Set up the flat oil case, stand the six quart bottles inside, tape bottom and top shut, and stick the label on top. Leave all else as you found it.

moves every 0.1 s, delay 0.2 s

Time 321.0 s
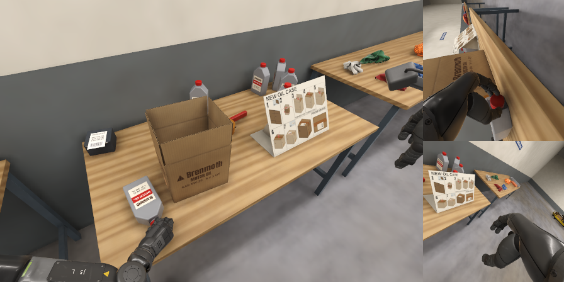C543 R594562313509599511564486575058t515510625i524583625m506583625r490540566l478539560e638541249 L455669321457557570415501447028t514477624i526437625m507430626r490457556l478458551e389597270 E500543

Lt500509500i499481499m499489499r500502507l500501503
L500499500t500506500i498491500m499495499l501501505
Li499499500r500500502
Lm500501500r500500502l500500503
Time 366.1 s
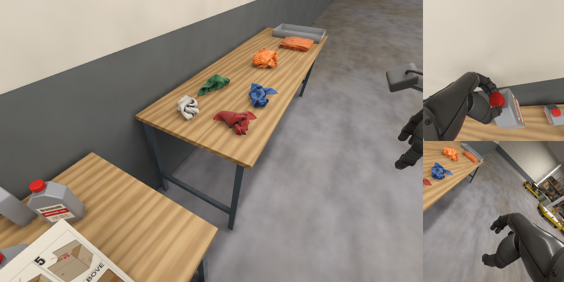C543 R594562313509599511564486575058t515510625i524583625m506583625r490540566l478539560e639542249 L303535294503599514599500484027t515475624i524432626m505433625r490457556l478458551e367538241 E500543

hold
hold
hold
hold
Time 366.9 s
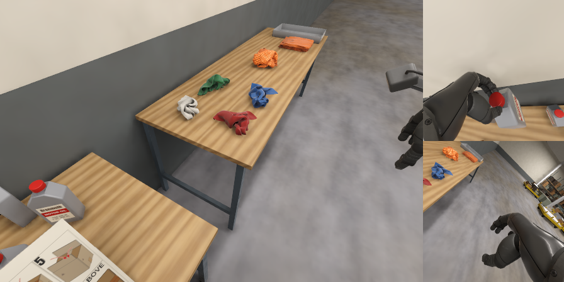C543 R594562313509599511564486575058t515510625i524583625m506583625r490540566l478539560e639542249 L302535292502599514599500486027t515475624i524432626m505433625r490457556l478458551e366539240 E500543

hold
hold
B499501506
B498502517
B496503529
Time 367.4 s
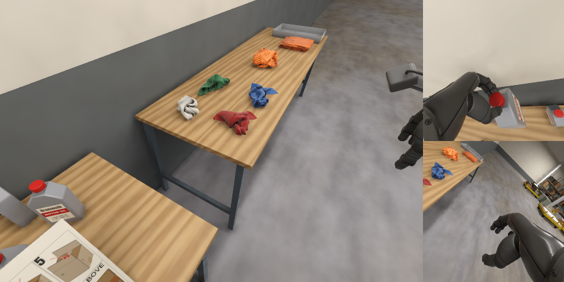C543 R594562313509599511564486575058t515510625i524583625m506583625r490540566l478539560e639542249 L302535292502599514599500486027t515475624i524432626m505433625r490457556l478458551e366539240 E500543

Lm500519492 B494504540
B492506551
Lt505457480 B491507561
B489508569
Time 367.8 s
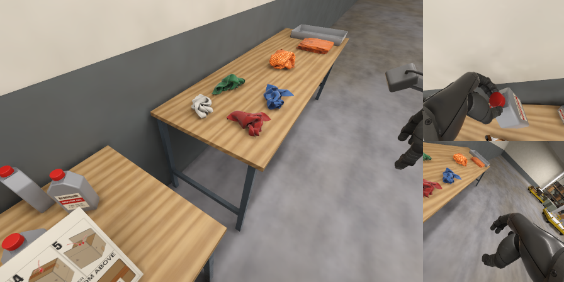C543 R594563313509599511564486575058t515510625i524583625m506583625r490540566l478539560e639541246 L302535292502599514599500486027t517475624i524432626m505434625r490457556l478458551e367539242 E500543

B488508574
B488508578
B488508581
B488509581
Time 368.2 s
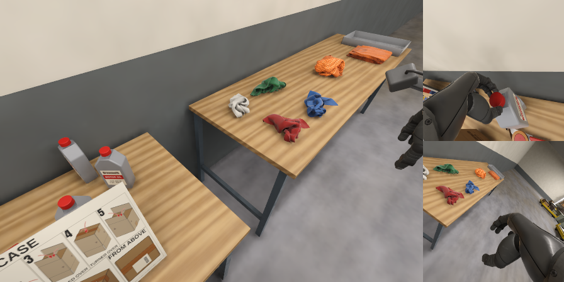C543 R594562313509599511564486575058t515510625i524583625m506583625r490540566l478539560e640541245 L302535292502599514599500486027t516475624i524432626m506434625r490457556l478458551e367539244 E500543

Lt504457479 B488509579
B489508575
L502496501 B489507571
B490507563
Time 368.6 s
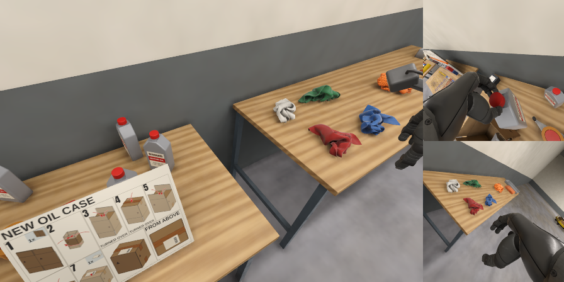C543 R594562313509599511564486575058t515510625i524583625m506583625r490540566l478539560e640542245 L302535292502599514599500486027t515475624i524432626m506434625r490457556l478458551e367539244 E500543

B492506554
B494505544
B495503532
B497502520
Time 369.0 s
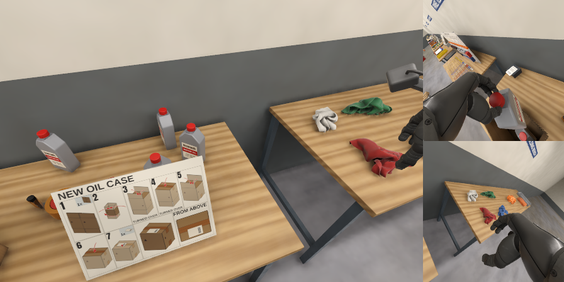C543 R595562313509599511564485575058t515510625i524583625m506583625r490540566l478539560e640542247 L302535293502599514599500486027t514475624i524432626m506433626r490457556l478458551e367539243 E500543

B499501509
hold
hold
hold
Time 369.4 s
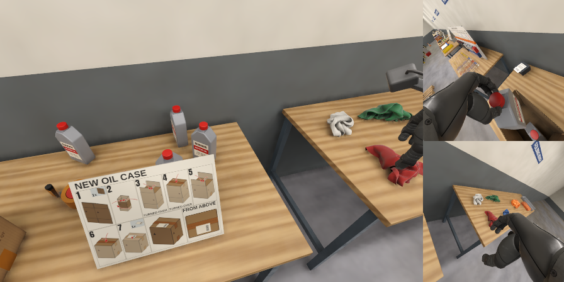C543 R594562313509599511564486575058t515510625i524583625m506583625r490540566l478539560e639542249 L302535293502599514599500486027t514475624i524432626m506433626r490457556l478458551e366539240 E500543

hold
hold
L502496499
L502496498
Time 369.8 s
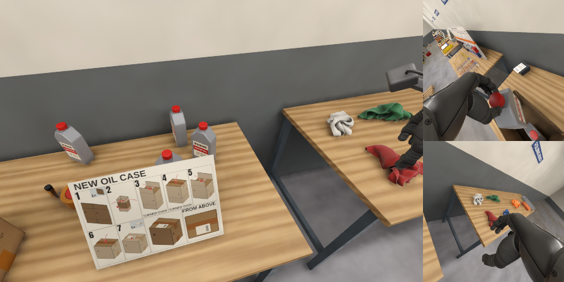C543 R594562313509599511564486575058t515510625i524583625m506583625r490540566l478539560e639542249 L302535293502599514599500486027t514475624i524432626m506433626r490457556l478458551e366539240 E500543

L501498497500499500500
L500500496
L500505496500498500500
L500510496500498500500
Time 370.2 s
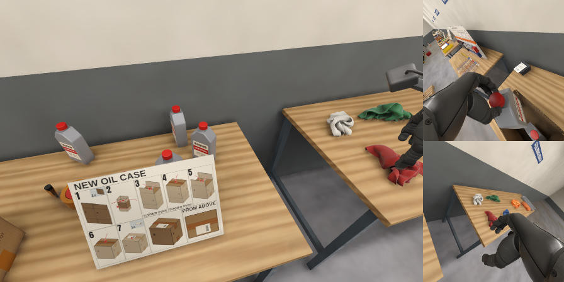C543 R594562313509599511564486575058t515510625i524583625m506583625r490540566l478539560e639542249 L302535292502599514599500486027t514475624i524432626m506433626r490457556l478458551e366540240 E500543

L500517497500496500500
L500522500500494500500
L500527503500491500500
L499528506500488500500
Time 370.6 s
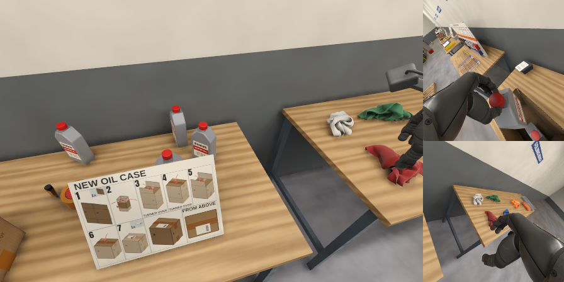C543 R594562313509599511564486575058t515510625i524583625m506583625r490540566l478539560e639542249 L301541290501599514600500490027t514475624i524432626m506433626r490457556l478458551e366544238 E500543

L498526509500485500500
L497523511500483500500
L495518513500482500500
L494512515501482500500
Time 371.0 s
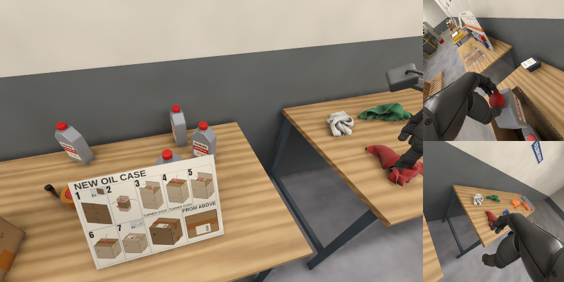C543 R594562313509599511564486575058t515510625i524583625m506583625r490540566l478539560e639542249 L300553293499599514600500507027t514475624i524432626m506433626r490457556l478458551e365550236 E500543

L493507517501484500500
L494505517500486500500
L494502515500490500500i496526489m500519490
L496500512500492500500
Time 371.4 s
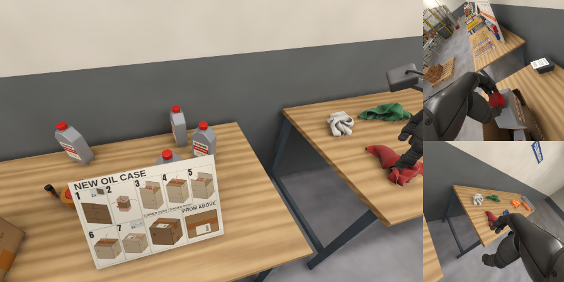C543 R594562313509599511564486575058t515510625i524583625m506583625r490540566l478539560e639542249 L297560299496599514596500529027t514474624i524432626m506433626r490457556l478458551e366545240 E500543

L497498508
L499497505500497500500
L500496502
hold
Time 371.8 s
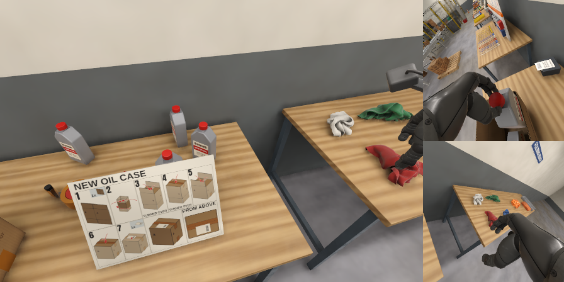C543 R594562313509599511564486575058t515510625i524583625m506583625r490540566l478539560e639542248 L294562303495599513593500538027t514475624i524432625m506433625r490457556l478458551e367539247 E500543

L502496500501500501500
hold
hold
L502495499
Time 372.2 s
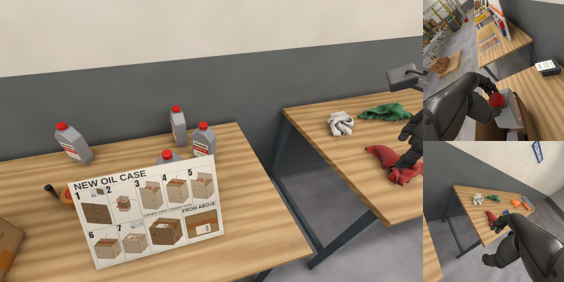C543 R594562313509599511564486575058t515510625i524583625m506583625r490540566l478539560e639542248 L294562303495599513592500539027t514475624i524432625m506433625r490457556l478458551e367539248 E500543

L502496499
L502499499500499500500
L502505500499499500500
L502513500499498500500
L502521500499499501500t507457480m500519491
L502528499
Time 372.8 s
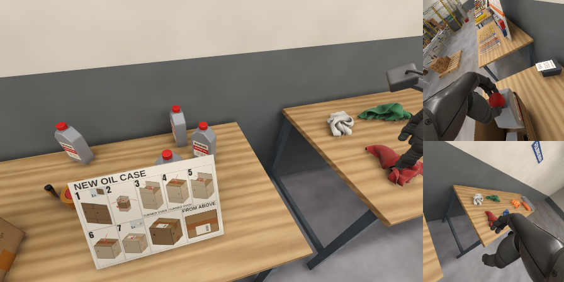C543 R594562313509599511564486575058t515510625i524583625m506583625r490540566l478539560e639542248 L294563303494599513592500539027t514475624i524432625m506433625r490457556l478458551e367539248 E500543

L502534499
L502540499
L502546500
L502551500
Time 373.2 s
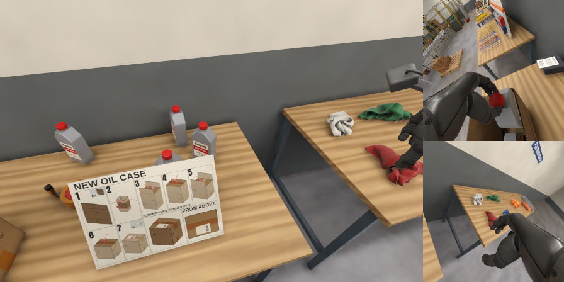C543 R594562313509599511564486575058t515510625i524583625m506583625r490540566l478539560e639541248 L294574303494599512592501540027t515475624i524432625m507433625r490457556l478458551e366544245 E500543

L502554500
L502556500
L501555499
L501551499
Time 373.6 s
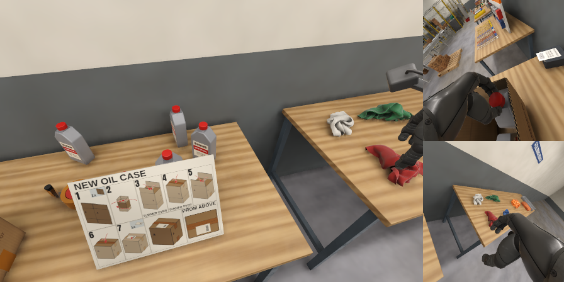C543 R594562313509599511564486575058t515510625i524583625m506583625r490540566l478539560e639542249 L294595303494599511592501540027t515475624i524432625m507433625r490457556l478458551e366549242 E500543

L501542499
L502531500
L502519500
L502510500
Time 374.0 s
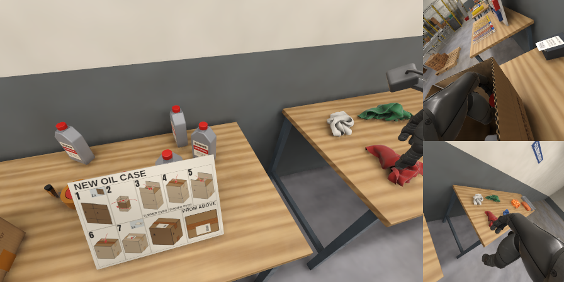C543 R594562313509599511564486575058t515510625i524583625m506583625r490540566l478539560e639542248 L294617303494599511592501540027t515475624i524432625m507433625r490457556l478458551e366550245 E500543

L502503500
L501498499
hold
hold
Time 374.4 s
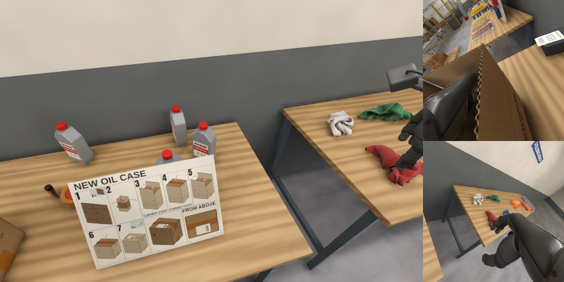C543 R594562313509599511564486575058t515510625i524583625m506583625r490540566l478539560e639542248 L294623304494599512592501540027t515475624i524432625m507433625r490457556l478458551e366551247 E500543

hold
L501496500
hold
hold
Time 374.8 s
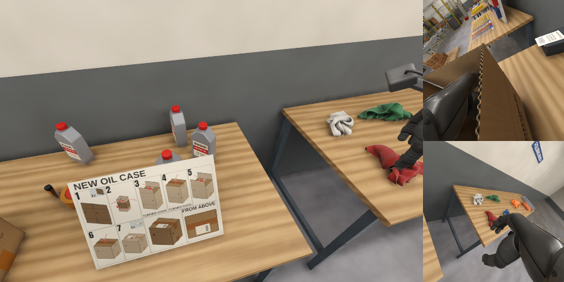C543 R594562313509599511564486575058t515510625i524583625m506583625r490540566l478539560e639541249 L294623303494599512592501540027t515475624i524432625m507433625r490457556l478458551e366551247 E500543

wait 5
Lt507458481i496525490m499518493
L501498500t503479494i498512497m500509497
Lt500501500i501500500m501500500
Li500499500m500499500
L501498499t500501500i500498500m500498500
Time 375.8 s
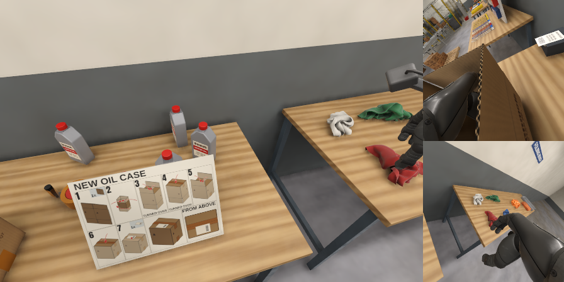C543 R594562313509599511564486575058t515510625i524583625m506583625r490540566l478539560e639541249 L294623304494599512592501540028t515476624i524432626m507433625r490457556l478458551e366551247 E500543

Lt500500499i500498500m500497500
Lt500501499i500497500m500496500
Lt500507500i500492500m500491500r500500503l500500502
Lt500507500m499493500r500501504l501502505
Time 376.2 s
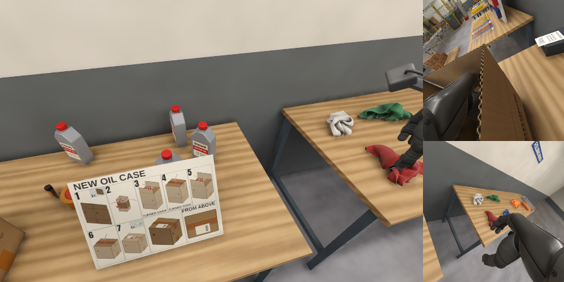C543 R594562313509599511564486575058t515510625i524583625m506583625r490540566l478539560e638541249 L294623303494599512592501540035t515480624i524430626m507431625r490457556l478458551e366551247 E500543

Lt500505500i500496500r501503505l500501503
Lt501500500r500502505l501502505
Lt500498500r500499504
Lr500499503
